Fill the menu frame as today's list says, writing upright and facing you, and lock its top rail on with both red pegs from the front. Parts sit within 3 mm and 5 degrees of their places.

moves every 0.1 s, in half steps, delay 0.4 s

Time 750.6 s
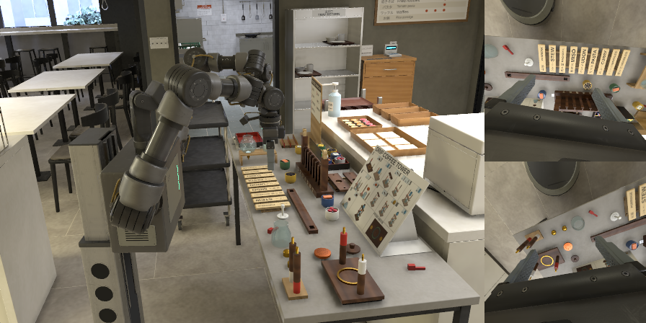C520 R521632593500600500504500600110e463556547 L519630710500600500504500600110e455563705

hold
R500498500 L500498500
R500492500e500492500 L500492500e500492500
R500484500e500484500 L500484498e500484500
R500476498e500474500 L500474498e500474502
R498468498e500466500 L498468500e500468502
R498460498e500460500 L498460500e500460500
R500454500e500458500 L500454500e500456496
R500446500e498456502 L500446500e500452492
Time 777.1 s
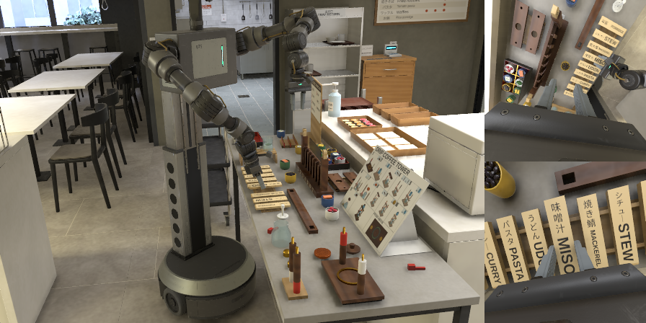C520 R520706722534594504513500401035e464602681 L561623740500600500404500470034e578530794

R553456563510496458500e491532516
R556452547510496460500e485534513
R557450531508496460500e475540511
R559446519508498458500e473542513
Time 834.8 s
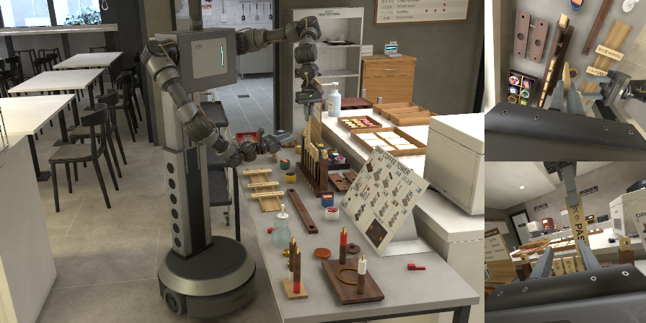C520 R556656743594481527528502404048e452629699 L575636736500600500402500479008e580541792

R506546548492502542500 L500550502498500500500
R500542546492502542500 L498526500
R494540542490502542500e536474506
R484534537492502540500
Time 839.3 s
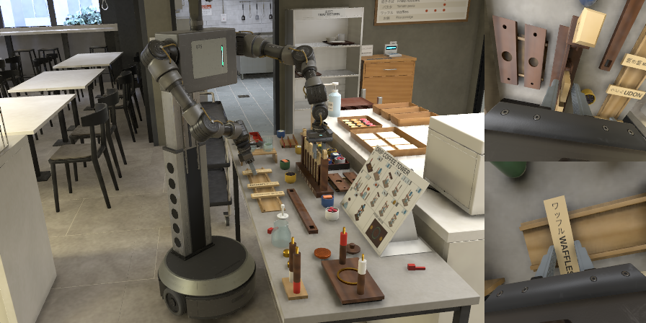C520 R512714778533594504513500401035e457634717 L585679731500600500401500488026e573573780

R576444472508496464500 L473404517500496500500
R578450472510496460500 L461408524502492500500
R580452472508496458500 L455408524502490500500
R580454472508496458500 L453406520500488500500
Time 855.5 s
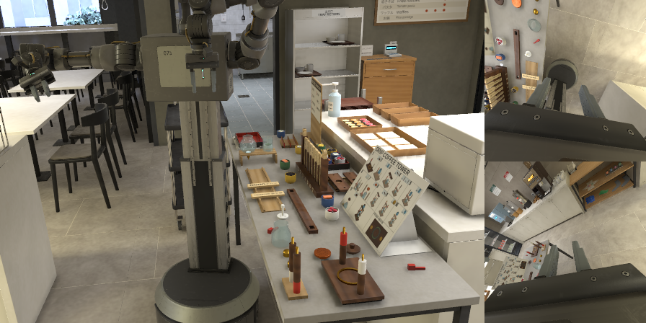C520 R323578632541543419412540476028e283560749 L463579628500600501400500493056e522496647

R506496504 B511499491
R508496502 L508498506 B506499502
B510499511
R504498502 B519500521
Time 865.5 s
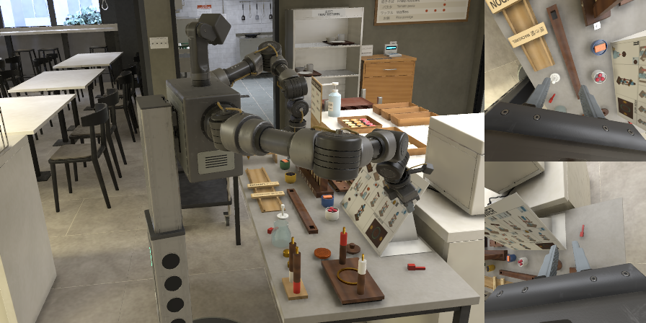C520 R624661554537585537523530407028e555587486 L554665676500600500593500463056e531566724

R525586513477514527500 L508590494500462500500e515570487
R515582515477514527500 L510588495500464500500
R505574516479514527500 L508588494500468500500
R495572516481514523500 L502572496500482498500
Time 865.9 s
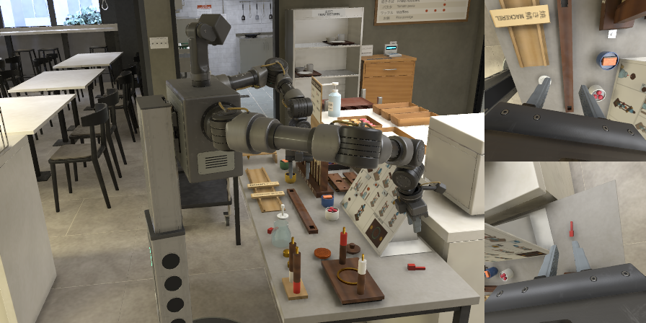C520 R631680556522595521509519402028e571590506 L555685675500600500599500490056e536582722

R493568516483512519500 L500552498
R494560508489506511500 L500526500
R498546502 L500510500500500500500
R500526498
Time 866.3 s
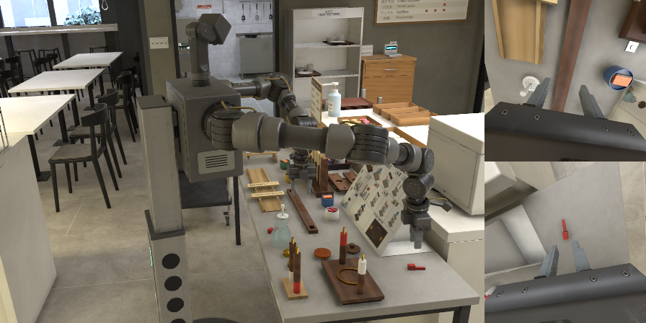C520 R633694559507600506498506400028e579596525 L557701674499600500599501510056e537594719

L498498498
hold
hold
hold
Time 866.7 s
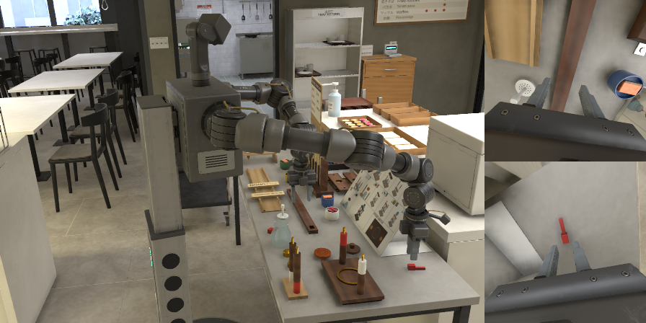C520 R632705561499600500494500400028e582605541 L557706674500600500599500511056e537599718

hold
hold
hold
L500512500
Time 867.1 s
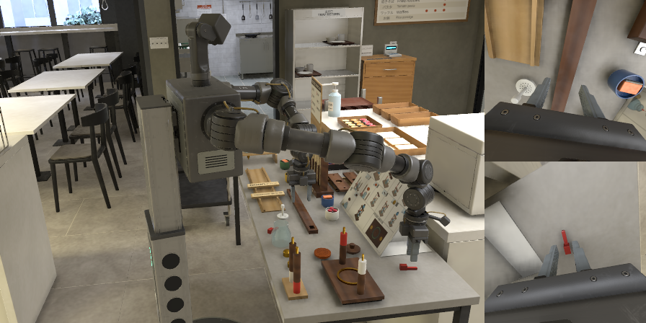C520 R632706561500600500494500400028e582606541 L557706674500600500599500511056e537599718

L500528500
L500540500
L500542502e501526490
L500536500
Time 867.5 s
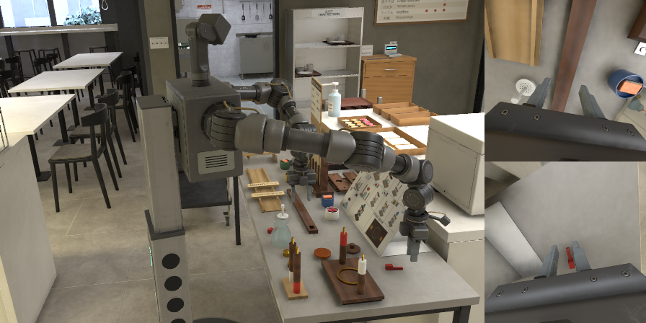C520 R632706561500600500494500400028e582606541 L557706674500600500599500511056e537599718

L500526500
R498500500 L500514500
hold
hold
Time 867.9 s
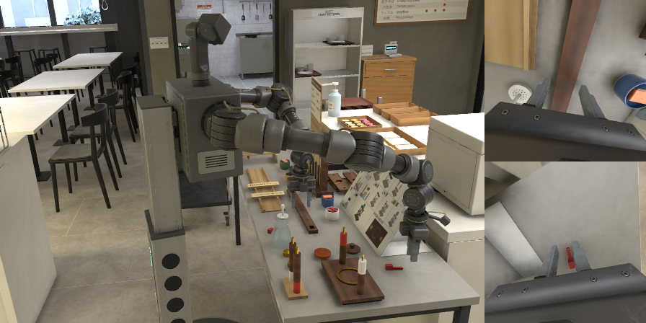C520 R632706561500600500494500400028e582606541 L557714674500600500599500511056e537604717

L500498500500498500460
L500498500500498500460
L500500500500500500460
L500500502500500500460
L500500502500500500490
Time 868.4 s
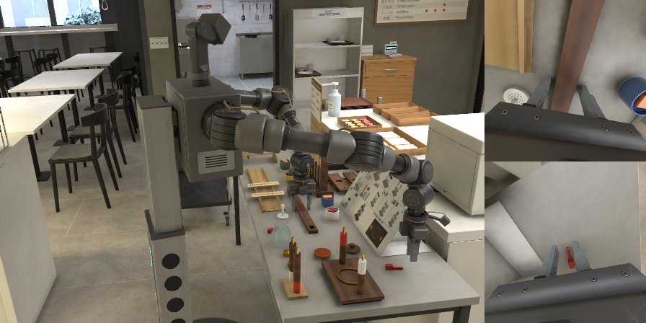C520 R632706561500600500494500400028e582606541 L557716674500600500599500511056e537607716

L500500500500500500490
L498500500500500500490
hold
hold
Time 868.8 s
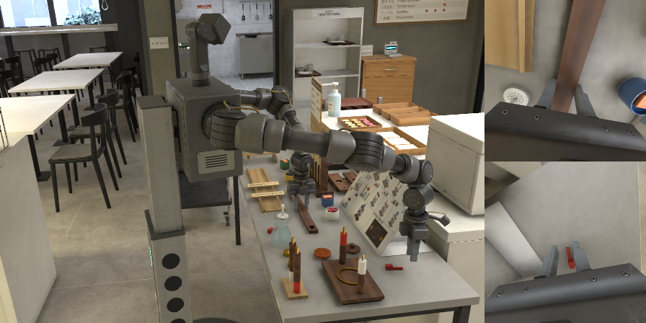C520 R632706561500600500494500400028e582606541 L557716674500600500599500512035e537607716

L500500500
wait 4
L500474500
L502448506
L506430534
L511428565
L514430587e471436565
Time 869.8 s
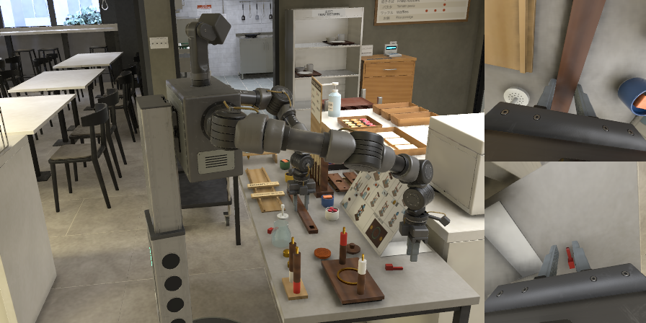C520 R632706561500600500494500400028e582606541 L557716674500600500599500512035e537607716

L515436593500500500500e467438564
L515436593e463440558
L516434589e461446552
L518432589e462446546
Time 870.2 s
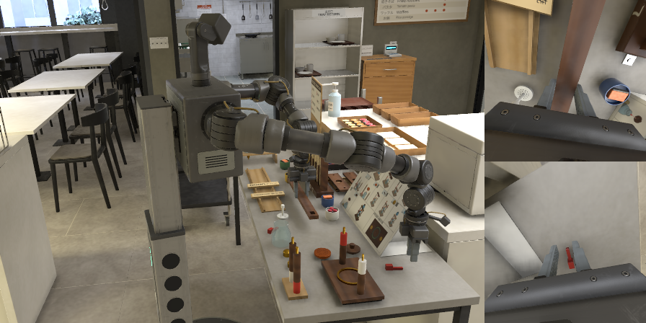C520 R632706560500600500494500400028e582606541 L559702682500600500599500512035e535597723

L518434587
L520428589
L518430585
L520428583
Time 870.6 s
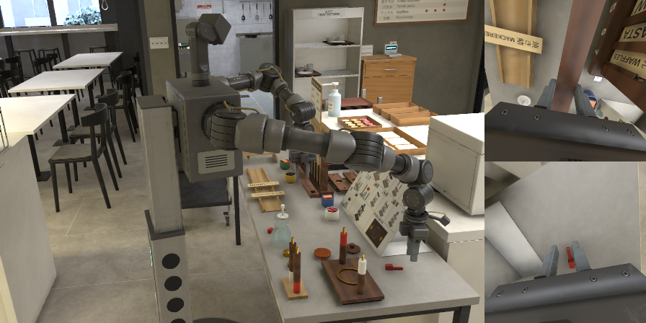C520 R632706561500600500494500400028e582606541 L562687703500600500599500511035e526583738

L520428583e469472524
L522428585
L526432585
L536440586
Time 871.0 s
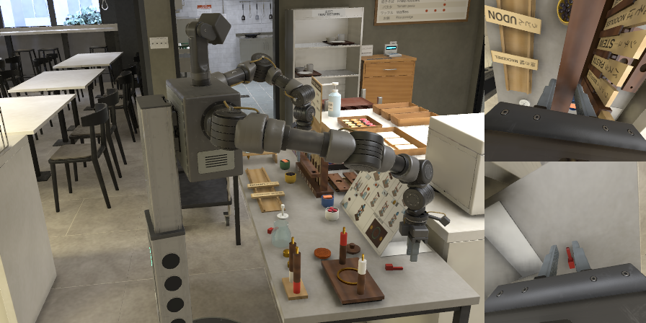C520 R632706561500600500494500400028e582606541 L566674719500600500599500511035e520575743

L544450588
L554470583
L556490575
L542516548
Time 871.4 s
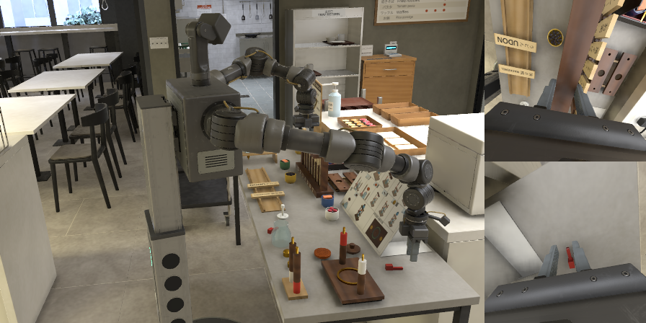C520 R632706561500600500494500400028e582606541 L571660737500600500599500511035e514569747

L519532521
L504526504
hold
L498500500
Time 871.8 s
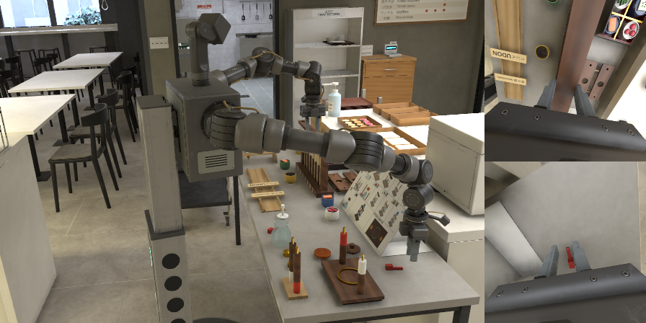C520 R632706561500600500494500400028e582606541 L581655753500600500599500512035e521569740

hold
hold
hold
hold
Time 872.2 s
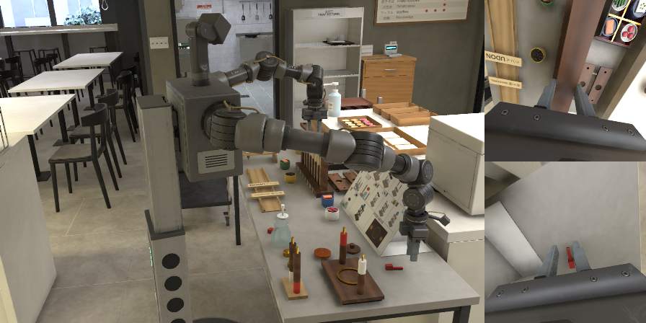C520 R632705561500600500494500400028e582606541 L582659754500600500599500512035e524573738

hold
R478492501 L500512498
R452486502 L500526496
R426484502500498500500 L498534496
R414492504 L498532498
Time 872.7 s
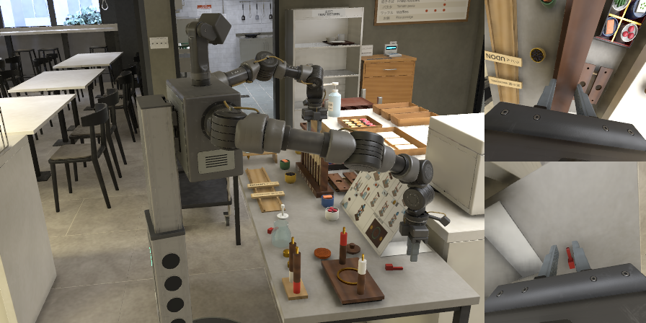C520 R632706561500600500494500400028e582606541 L582660754500600500599500512035e524573738

R432506505 L498534500500500498500e497532510
R462518504 L500532500
R486516501 L500528500
R496508500 L500518500500500502521
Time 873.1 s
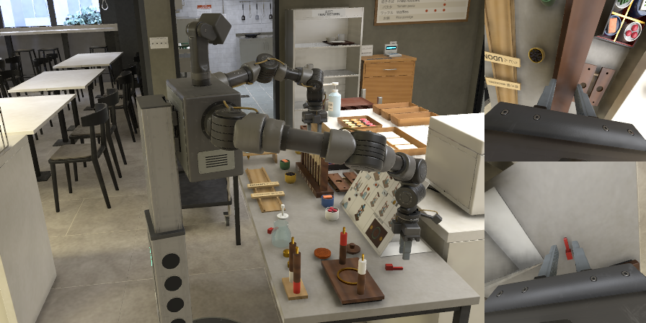C520 R624704561500600500494500400028e580603531 L583664754500600500599500512035e524576738

R500502498500498500500 L500506500
hold
hold
R500498502
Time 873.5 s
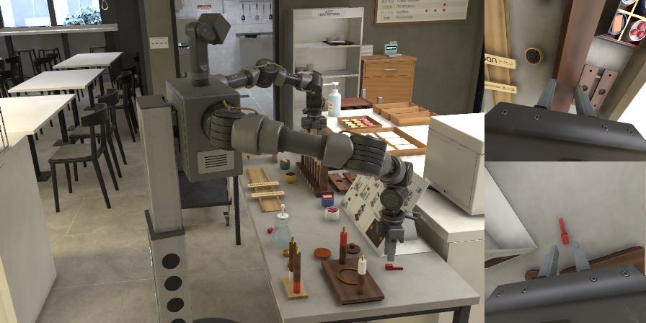C520 R614706562500600500495500400028e578603525 L582671754501600500599499512035e524581739

hold
hold
hold
hold
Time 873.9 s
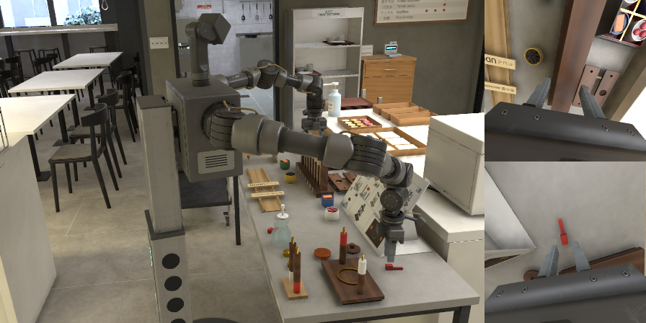C520 R614706561500600500495500400028e578604525 L582671754500600501599500512056e525582738

hold
L500496500
R500500500 L498474500
L498450496500500500473
L491436476500504498500
L480440451498508498500
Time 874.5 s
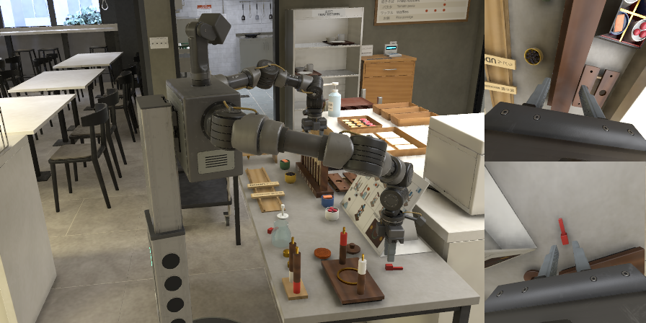C520 R614706562500600500496500400028e578603525 L582671754500600501599500512056e525582738

L470468424498512498500
L465498406496516500500
L461516396496518500500
L461522396496518500500
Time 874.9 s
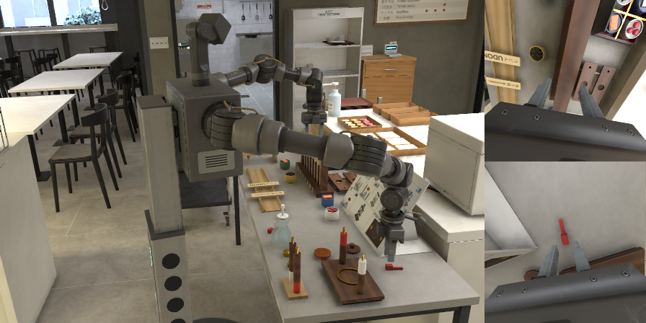C520 R614706562500600500496500400028e578603525 L581662750501600501599499510046e523576740

L457528398496518498500e492506510
L453530397494518498500
L449532399494518500500
L449534401496520500500
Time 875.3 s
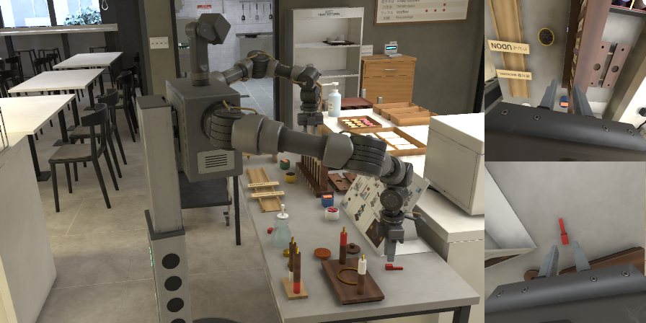C520 R614706562500600500496500400028e578603525 L574661732502600499600498499029e517572745

L451534405496520498500
L449536405494520498500
L447536407494520500500
L445538407496520500500e531524472
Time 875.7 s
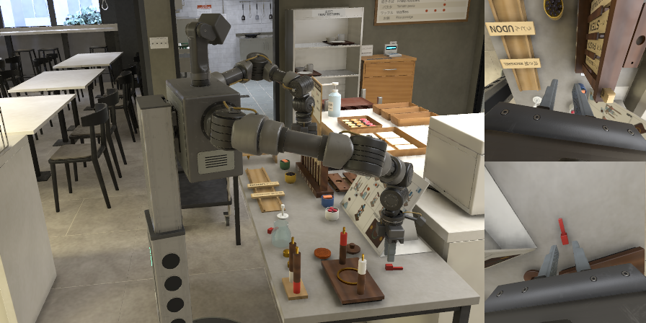C520 R614706562500600500496500400028e578603525 L565667711503600496599497486029e516574747

L445538405496520498500e536526464
L447536407496520498500e538530458
L447536405494522498500e541534450
L449534405494522498500e543540442
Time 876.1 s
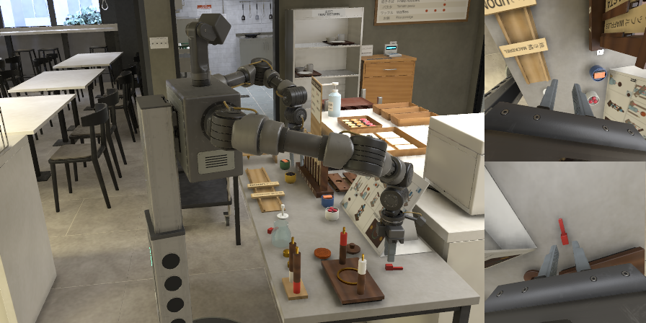C520 R614706562500600500496500400028e578603525 L554674692503600493596495472029e520580744

L449536407494522498500e543540438
L447538405496522498500e544548426
L449534405496522498500e542544420
L451534401494524498500
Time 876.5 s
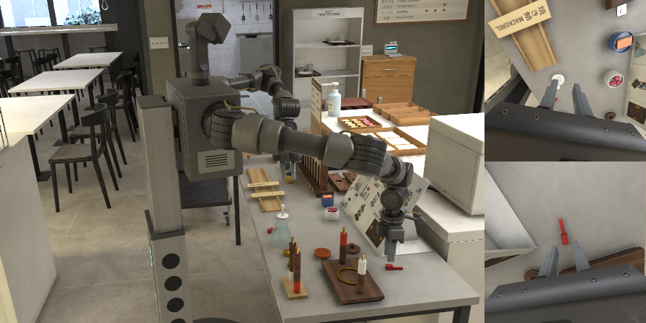C520 R614706562500600500496500400028e578603525 L543682672504599489591492459029e528586735

L451536403494524498500
L451538407496522498500
L454542414496520498500
L464546426496518498500
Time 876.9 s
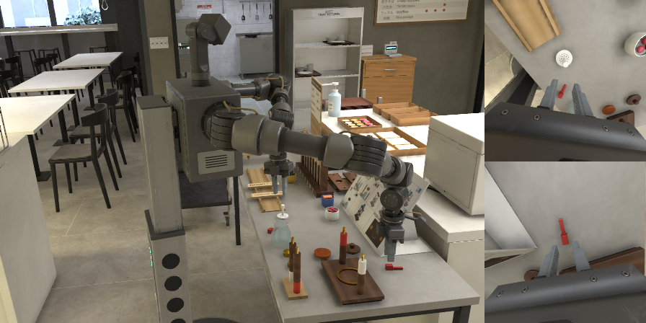C520 R614706562500600500496500400028e578603525 L533689653503599486583489445029e537595720

L476548455496512500500
L491542486
L498526502
L500510502500500498500
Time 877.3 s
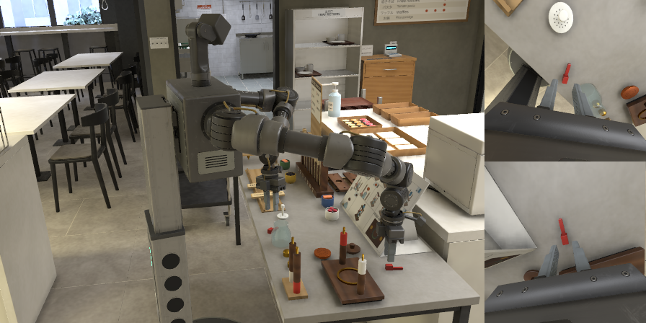C520 R614706562500600500496500400028e578604525 L523698634502598482573486433029e542605701

L500502500
hold
hold
hold
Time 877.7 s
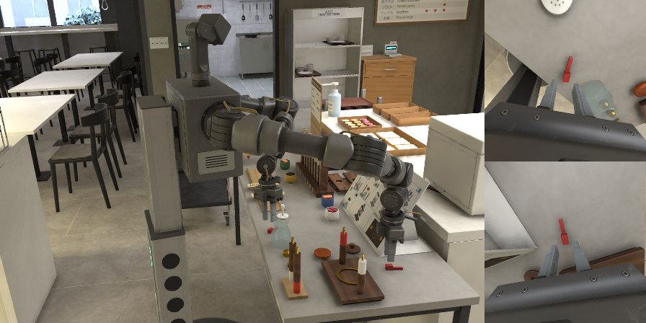C520 R614706562500600499496499400028e578604525 L521705631502598481571485431029e542615696

hold
hold
R500514500 L500512498
R500528500500502500500 L500526494
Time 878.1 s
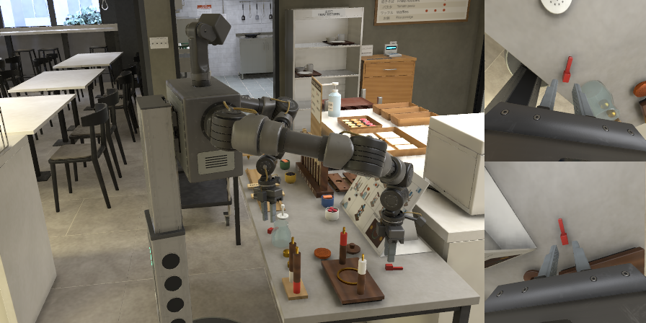C520 R614706561500600500496500400028e578604525 L521705630502598481571485431029e542615696

R500538500 L500538492e492528492
R502540502 L502540492e492526494
R500536500 L500534494
R500526500 L498526496
